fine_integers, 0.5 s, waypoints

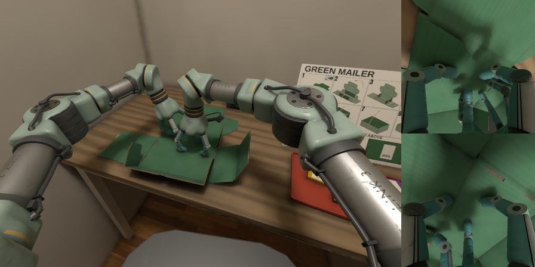R 558 100 815, 2 1 -100, -99 13 -1, 60, tips 0 -41 145, 30 18 144, -32 19 144. L 617 168 827, -5 -42 -91, 80 -56 21, 42, tips 0 29 132, 26 -15 134, -25 -15 133. Base. Head 8 38. Camera 108 13 1246, 77 11 -62, 14 -99 0
55759,10036,81532,-20648,23457,-72,5965,0,-4126,14540,3047,1765,14376,-3187,1882,14427,61746,16752,82714,24721,12298,-3337,4213,0,2866,13248,2561,-1466,13364,-2513,-1454,13266,0,0,0,1453,6718

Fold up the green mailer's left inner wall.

55576,10064,80019,-20825,23492,34,7850,0,-4675,14638,3997,2314,14662,-4040,2333,14623,62561,22853,88673,25120,12527,-2966,4210,0,2840,13260,2532,-1442,13250,-2533,-1422,13301,2,-1,-6,1474,6717
